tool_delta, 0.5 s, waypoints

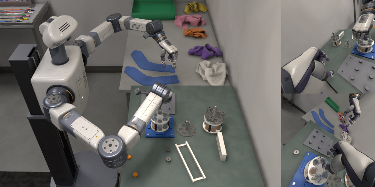R 57 957 1016, 1 100 3, 19 -3 98, 21, tips 15 22 125, 15 72 126, 6 43 73, -10 41 65, -21 39 59. L 117 887 1265, -1 95 -31, -80 17 57, 23, tips 15 -21 124, 15 -74 126, 7 -43 74, -10 -40 66, -22 -39 60. Camera 1069, -3 65 76, 100 4 0

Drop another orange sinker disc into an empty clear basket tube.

R543443485500500507499t500500500i499500500m500501501r500500501l500500501 L500500500500500500501t500500500i500500500m499499500l500500500
